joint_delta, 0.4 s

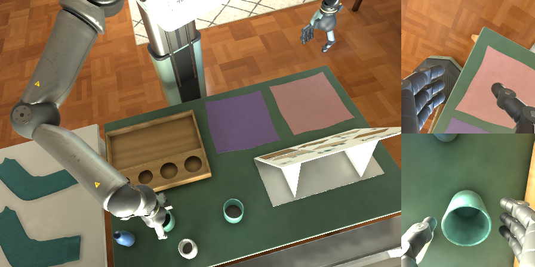R joints 46 62 -65 85 -73 -18 -54, 466 -437 69, -1 0 -100, -94 34 1, 92, tips 0 -56 145, 23 54 147, 0 54 147, -23 54 147. L joints 96 100 -123 128 -68 -17 -65, 272 451 155, 1 0 -100, 100 0 1, 68, tips 0 44 145, 23 -42 146, 0 -42 146, -23 -42 146. Torso joints 834. Base. Camera 733 -364 933, -45 22 -87, 57 82 -9

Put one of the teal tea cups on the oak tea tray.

R490492495484521496487501t500500500i500500500m500500500r500500500 L500500500500500500500499t500500500i500500500m500500500r500500500 B500500500
